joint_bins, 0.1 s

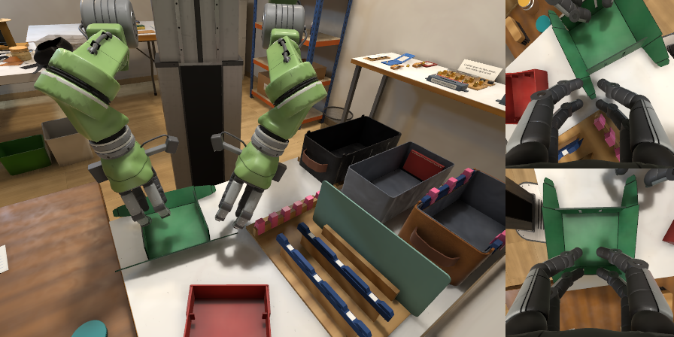R joints 0 -22 50 65 51 -116 29, 426 -146 71, -4 21 -98, 99 17 0, 20, tips 18 -18 147, 18 18 147, -18 18 147, -18 -18 147. L joints -14 -14 46 57 52 -95 20, 471 -4 74, 7 -42 -91, -93 31 -22, 20, tips 18 18 147, 18 -18 147, -18 -18 147, -18 18 147. Torso joints 841. Base. Camera 822 -70 455, -76 23 -60, 25 97 5

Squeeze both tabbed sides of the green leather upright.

128 128 128 128 128 128 128 77 128 118 130 128 138 130 128 138 130 128 118 130 128 128 128 128 128 128 128 42 128 128 128 128 128 128 128 128 128 128 128 128 128 128 128 128
